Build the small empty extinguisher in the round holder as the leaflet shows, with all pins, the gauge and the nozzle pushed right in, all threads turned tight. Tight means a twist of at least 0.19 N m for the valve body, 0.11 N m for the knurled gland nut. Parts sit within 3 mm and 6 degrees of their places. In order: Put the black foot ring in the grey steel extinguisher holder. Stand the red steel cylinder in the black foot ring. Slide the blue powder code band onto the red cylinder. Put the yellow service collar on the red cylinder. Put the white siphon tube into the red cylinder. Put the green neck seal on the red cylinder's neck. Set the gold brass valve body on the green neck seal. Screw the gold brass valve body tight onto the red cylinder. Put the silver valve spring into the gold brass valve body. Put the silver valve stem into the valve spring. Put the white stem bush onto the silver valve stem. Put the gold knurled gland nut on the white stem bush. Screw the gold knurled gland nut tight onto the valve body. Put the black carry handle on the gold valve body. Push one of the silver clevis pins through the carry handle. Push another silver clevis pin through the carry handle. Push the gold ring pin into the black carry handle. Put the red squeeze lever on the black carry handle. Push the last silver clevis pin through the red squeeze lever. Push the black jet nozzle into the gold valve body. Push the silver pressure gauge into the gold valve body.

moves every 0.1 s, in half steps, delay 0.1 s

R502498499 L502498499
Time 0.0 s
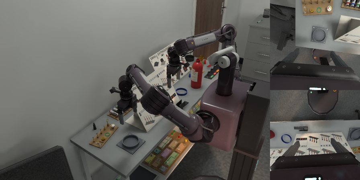C533 R549707580500600500442500419110e625632587 L477712506500600500558500581110e511637438

L503502498500506500500
L506510499500518500500
L511520499500536500500
L517530497500556500500
L521536497500570500500
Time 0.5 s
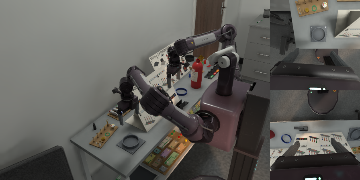C533 R549707580500600500442500419110e625632587 L479716506500600500574500568110e510638437

L523542496500578500500
L523542496500578500500e485516494
L521538497502574499500e484518495
R502500499 L518530499502560499500e482520496
L512520498500540500500e484518500
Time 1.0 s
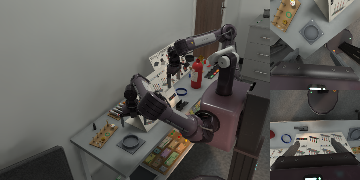C533 R549707580500600500442500419110e625632587 L485728505501600500600499499110e507642434

L508510498500520500500
L504504500500508500500
hold
L502498499
hold
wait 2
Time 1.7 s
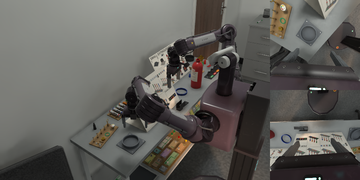C533 R549707580500600500442500419110e625632587 L485729505501600500599499489110e506644434

L503496498
hold
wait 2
R502496499 L502496499
R502486499e496486500 L502486499e498486505
R503470498e497470502 L502470499e498470505
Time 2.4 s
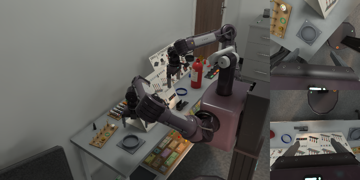C533 R549707580500600500442500419110e625631587 L485728505501600500599499489110e506642434

R503458498e497460502 L502458499e498460504
R502452499e496456498 L503452498e500456504
R502448499e495456496 L502448499e502456503
R502454499e495458498 L502454499e500458504
R502456499e496458500 L502456499e498458505
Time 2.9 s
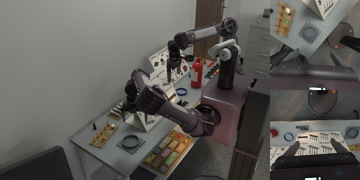C533 R549694580500600500442500419110e625620587 L485716505501600500599499489110e506631434

R502458499e496458500 L502458499e498458505
R502458499e496460500 L502458499e498460505
R502460499e496460500 L503460498e498460504
R502458499e496458500 L503458498e498460504
R502458499e496458500 L502458499e498458505
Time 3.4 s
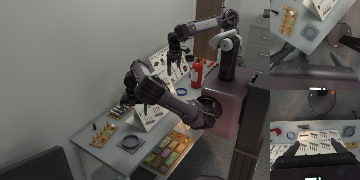C533 R549683580500600500442500419110e625608587 L486705505501600500599499489110e506619434

R502458499e496460500 L502458499e498458505
R503460501e496460500 L502458499e498460505
R504464500e497462502 L503462501e496462505
R503474498e495466507 L502474499e494466506
hold
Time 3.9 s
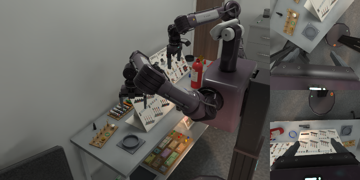C533 R549672580500600500442500419110e625597587 L485694505501600500599499489110e506608434

R502498499 L502498499
hold
hold
hold
hold
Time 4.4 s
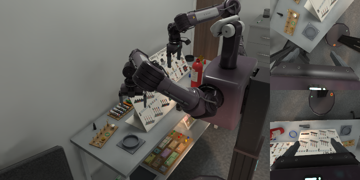C533 R549672580500600500442500419110e625597587 L485693505501600500599499489110e506608434

B501495498
B502486495
B504475492
B505464489
B506455486
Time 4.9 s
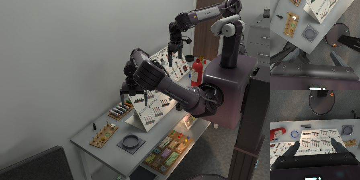C533 R553671587501600500440501420110e632597596 L489694513501600500599499488110e509608446

B507448483
B508444482
B508441481
B508440481
B508441481
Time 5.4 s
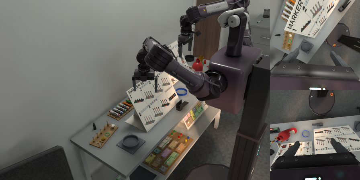C533 R575672618500600500435500424110e655597622 L506693549501600500598499481110e522608480

B508444482
B507449483
B506455485
B505464488
B504474492
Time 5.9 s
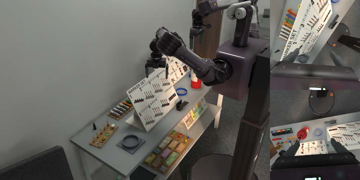C533 R597672644500600500431500428110e673597639 L523693579500600499597499475110e533608504

B502485495
B501494498
B503493498
B506483495
B510471491
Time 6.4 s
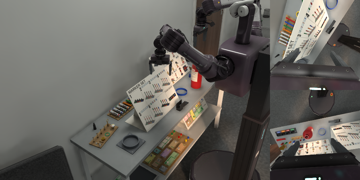C533 R603671650500600500429500429110e679597646 L528693587501600500596499473110e537608514

B513461488
B516453485
B517447483
L502498495 B519443482
B519441482
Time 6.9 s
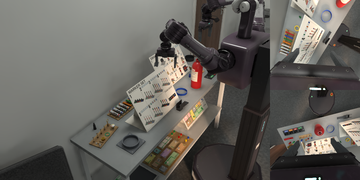C533 R619672675500600500426500433110e695597665 L541693615500600499595499468110e546608541

B519441482
B518444482
B517449483
B515455486
B512463489
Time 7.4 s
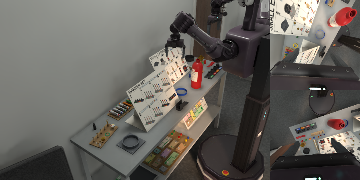C533 R643672705500600500421500438110e718597690 L562693651500600499593499462110e561608576

B509473491
B505483494
hold
hold
hold
